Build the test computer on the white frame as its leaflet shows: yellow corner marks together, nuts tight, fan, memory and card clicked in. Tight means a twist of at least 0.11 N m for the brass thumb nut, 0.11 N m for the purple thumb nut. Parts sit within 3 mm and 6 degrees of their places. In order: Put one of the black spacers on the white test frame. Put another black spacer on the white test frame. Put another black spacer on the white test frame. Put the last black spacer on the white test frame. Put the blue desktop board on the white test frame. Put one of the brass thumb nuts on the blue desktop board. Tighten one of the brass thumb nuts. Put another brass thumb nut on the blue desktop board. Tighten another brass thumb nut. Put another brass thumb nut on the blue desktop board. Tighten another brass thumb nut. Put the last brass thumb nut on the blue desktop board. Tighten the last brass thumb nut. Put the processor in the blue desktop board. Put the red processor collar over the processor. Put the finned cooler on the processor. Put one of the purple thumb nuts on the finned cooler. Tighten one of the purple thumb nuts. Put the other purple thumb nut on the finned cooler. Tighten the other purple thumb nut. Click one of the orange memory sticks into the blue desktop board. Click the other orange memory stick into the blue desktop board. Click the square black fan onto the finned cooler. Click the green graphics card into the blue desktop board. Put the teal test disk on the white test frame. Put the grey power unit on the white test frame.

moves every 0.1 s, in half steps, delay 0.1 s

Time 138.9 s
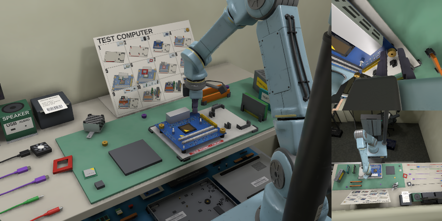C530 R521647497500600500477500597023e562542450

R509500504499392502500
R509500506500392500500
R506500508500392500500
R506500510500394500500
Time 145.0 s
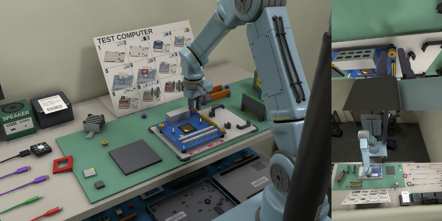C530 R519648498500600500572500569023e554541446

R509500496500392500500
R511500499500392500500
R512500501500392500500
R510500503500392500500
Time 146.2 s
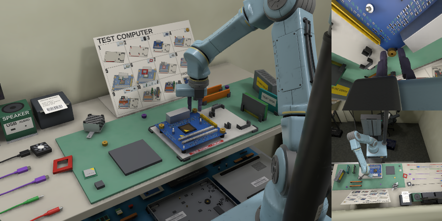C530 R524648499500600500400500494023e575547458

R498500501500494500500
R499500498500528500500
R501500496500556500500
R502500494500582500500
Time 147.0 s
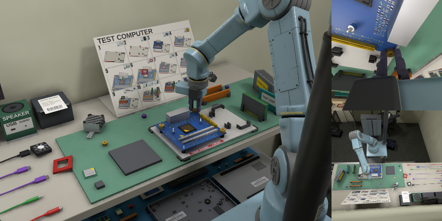C530 R522648498499600500423499563016e568544453

R493500494500608500500
R493500496500608500500
R492500498500608500500
R492500500498610499500
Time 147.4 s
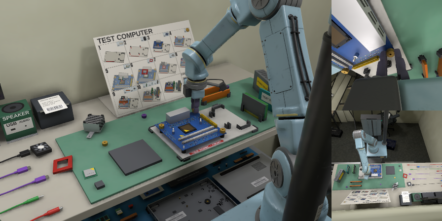C530 R521648497499600500484500599016e562542450

R491500502498610499500
R491500502501608498500
R493500504501610498500
R494500507500608500500
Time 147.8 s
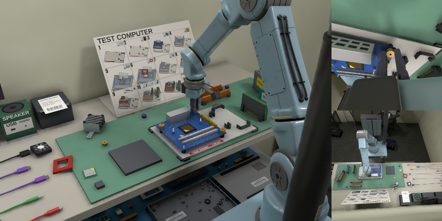C530 R520648498500600501570500571016e553541446

R496500507500606500500
R496500507500608500500
R498500508500608500500
R500500508500608500500
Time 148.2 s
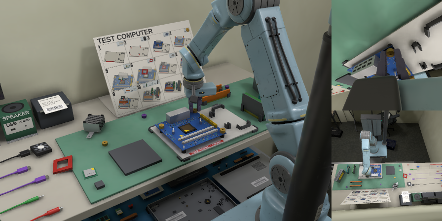C530 R519648499500600501600500507016e547542444

R502500509500608500500
R504500509500610500500
R504500507500606500500
R505500505500608500500
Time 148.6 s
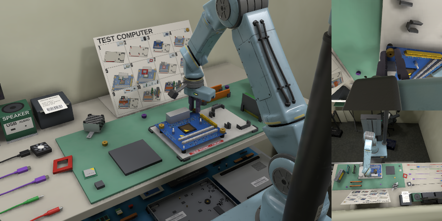C530 R520648501500600500564500423016e539543441

R507500504500608500500
R508500502500610500500
R508500502500606500500
R506500500500588500500
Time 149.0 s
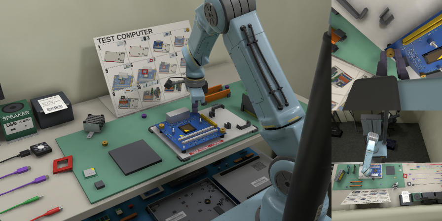C530 R521648501500600500486500401016e531545438

R504500499500566500500e486504492
R502500501500538500500
hold
hold
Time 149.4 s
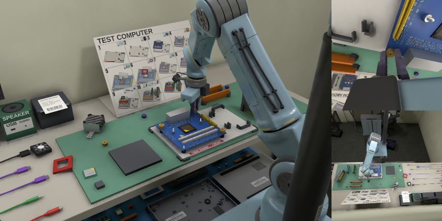C530 R522648501500600500448500415016e529545437

R501500502500498500510
R501500504500494500507
R501500504500472500500
R497500503500444500500
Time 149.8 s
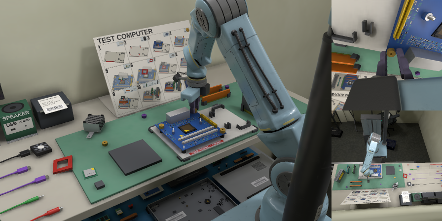C530 R522648502501600500451500413023e530545438

R493500502500416500500
R489500501500398500500
R490500499500392500500
R490500497500390500500
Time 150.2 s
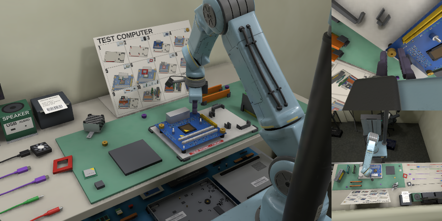C530 R521648502501600500515500401023e536544441

R491500496500390500500
R491500494500390500500
R494500492500392500500
R496500491500390500500
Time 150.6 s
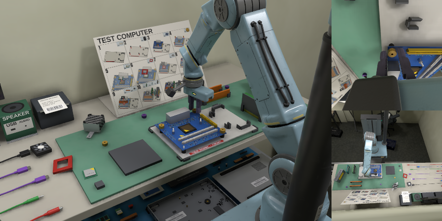C530 R519648501500600500577500436023e541543443

R499500489500390500500
R499500489500390500500
R501500490500390500500
R505500489500392500500
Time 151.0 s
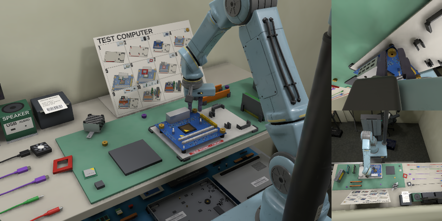C530 R518648499500600501597500526023e549542445

R507500489500390500500e540498514
R508500494500392500500
R509500496500394500500
R509500496500390500500
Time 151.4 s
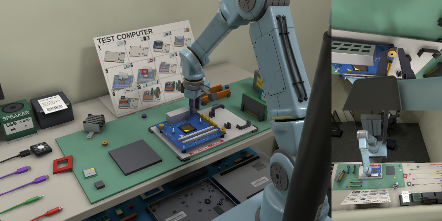C530 R519648497500600500554500584023e556541447

R511500499500392500500
R510500501500392500500
R510500503500392500500
R509500504500394500500
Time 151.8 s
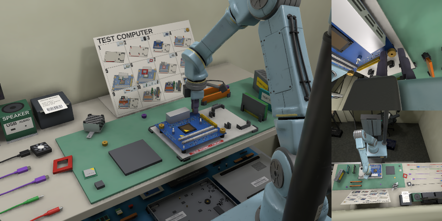C530 R522648497500600500463499593023e565543451

R507500506498410499500
R502500507498432499488
R500500506500462500500
R499500502500492500500
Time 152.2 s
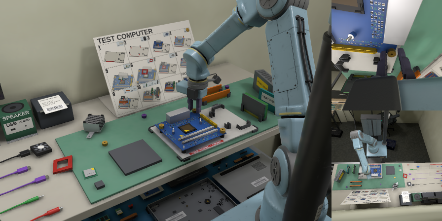C530 R523648498500600500416500555018e569544454

R499500498500528500500
R497500495500558500500
R495500495500586500493
R493500494500604500500
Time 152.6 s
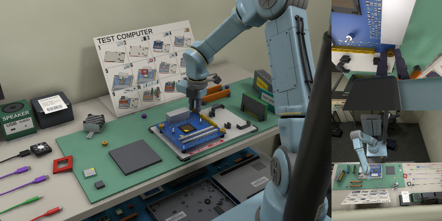C530 R522648498500600500428500570016e568544453

R493500496500608500500
R492500498500612500500
R492500500500610500500
R491500502500610500500
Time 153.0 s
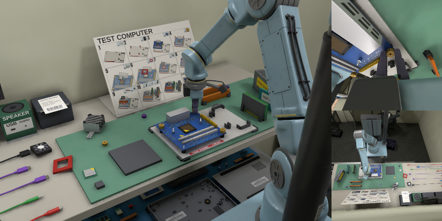C530 R521648497499600500513500599016e559542449

R491500504500612500500
R493500504500610500500
R494500507500612500500
R494500507500612500500
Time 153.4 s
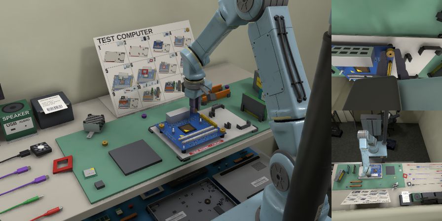C530 R520648498500600500577500564016e553541446

R496500507500610500500
R498500508498606499500
R500500508498594499500
R500500506500572500500
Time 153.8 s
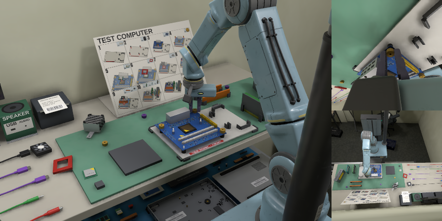C530 R519648500500600500597500476016e544542443

R501500504500556500500
R501500504500542500500
R501500504500538500500
R501500504500538500500e496502499
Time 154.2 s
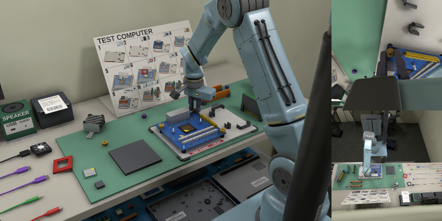C530 R519648500500600500582500443016e542542442

R501500504500538500500
R501500504500538500500
R501500502500536500500
R501500502500538500500
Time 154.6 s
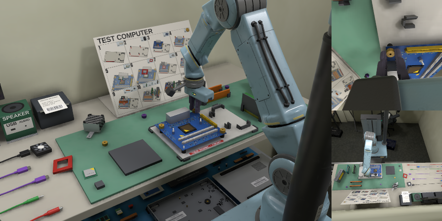C530 R520648501500600500562500421016e540543442

R501500502500538500500
R501500502500538500500
R501500502500538500500
R501500502500536500500
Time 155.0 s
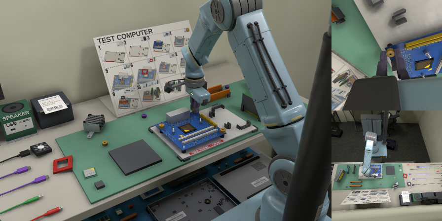C530 R520648501500600500533500406016e537543441

R501500502502526501500
R501500502502518501500
R500500500500498500500
hold
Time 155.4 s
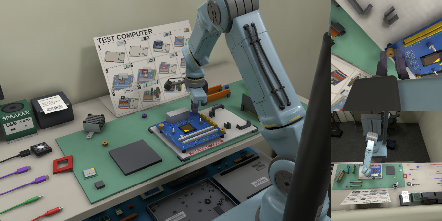C530 R521648501500600501516501401016e536544440

hold
hold
hold
R502500501500518500500
R502500501500536500500
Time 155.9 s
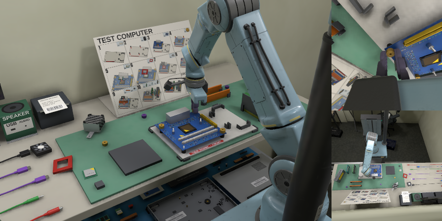C530 R521648501500600500518500402016e536544440

R502500501500528500500
hold
hold
R500500500500502500510
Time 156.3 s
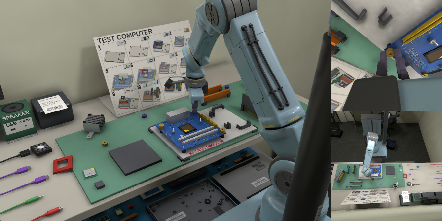C530 R521648501500600501503501400016e535544439

R500500500500502500506
hold
hold
hold
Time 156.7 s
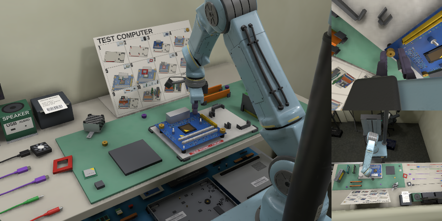C530 R521648502500600501502501400022e535544439

R499500502
hold
R501500502
hold
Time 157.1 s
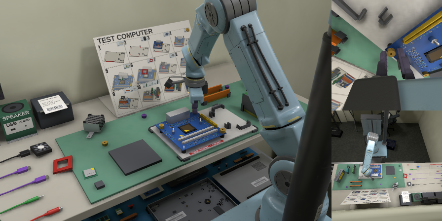C530 R521648502500600500502500400022e535544440

hold
hold
R500490500
R500478500
R500464500
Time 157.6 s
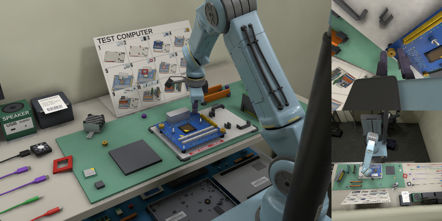C530 R521646502500600500502500400022e535543439

R495458497500494500503
R468458481500462500500
R437464465500428500500
R417480454500408500500
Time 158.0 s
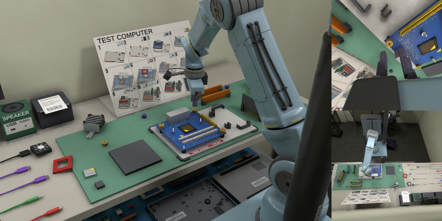C530 R518638500500600500514501401025e537540435

R412496448500402500500
R411504446500402500500
R407508445500402500500
R405510444500400500500
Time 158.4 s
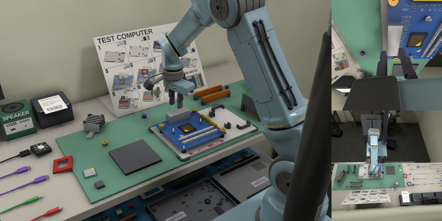C530 R497636488500600500583500444025e534540431

R408512447500400500500
R409512445500400500500
R407510445500400500500
R409510445500402500500
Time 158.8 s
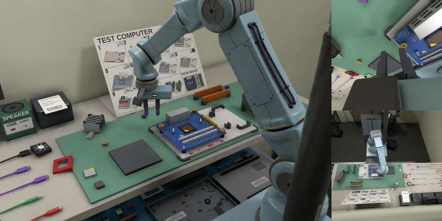C530 R476639475500600500599500517025e528543431

R408510447499402502500
R410514448499402502500
R414520449500404500500
R427526456500418500500
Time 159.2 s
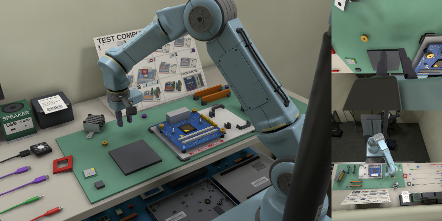C530 R456642463500600500560500580025e519550433

R445530467499434502500
R471526484499462502500
R493516496
hold
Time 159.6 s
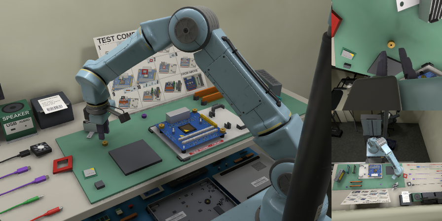C530 R446648458500600500523500597025e514555435

R500502500
R499500502500500500500
hold
hold
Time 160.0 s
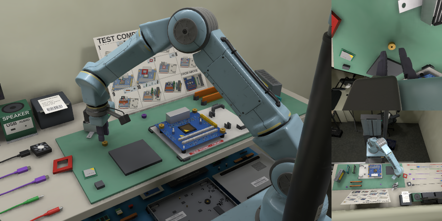C530 R446648457500600500523500597025e513555435

R502510501
R501520502502500501500
R499524502
R500522500
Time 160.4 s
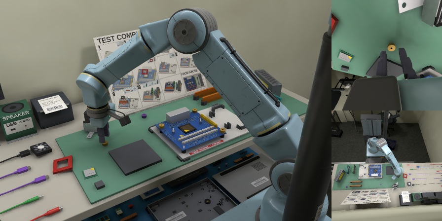C530 R446651458500600500523500597025e512556436

R501516502
R501508504
hold
R500500500
